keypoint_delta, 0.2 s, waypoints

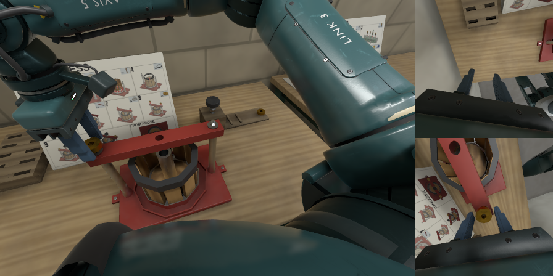R -225 255 218, -1 100 0, 15 0 -99, 45. L -553 199 111, 0 100 0, 100 0 -8, 42. Base. Head -28 47. Camera 485, 0 74 68, 100 0 0

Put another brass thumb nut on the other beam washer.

R500480500500500500500500500 L520500510500500507500500493 B500500501
